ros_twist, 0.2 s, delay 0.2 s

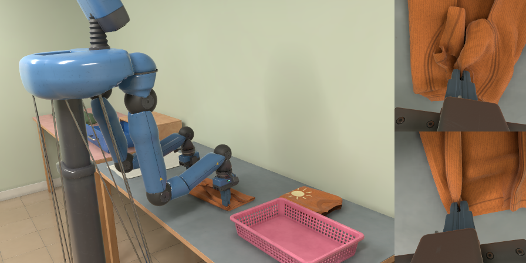R 433 -207 28, 3 0 -100, 100 9 3, 3. L 462 115 43, 7 0 -100, -99 -8 -7, 4. Base. Camera -479 -1469 759, 51 82 -25, 84 -54 -6

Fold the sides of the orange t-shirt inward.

right_twist: {linear: {x: 0.001, y: 0.000, z: -0.005}, angular: {x: 0.00, y: 0.00, z: 0.00}}
right_gripper: {position: 0.016}
left_twist: {linear: {x: 0.006, y: -0.003, z: -0.007}, angular: {x: 0.00, y: -0.06, z: 0.00}}
left_gripper: {position: 0.016}
cmd_vel: {linear: {x: 0.000, y: 0.000}, angular: {z: 0.00}}
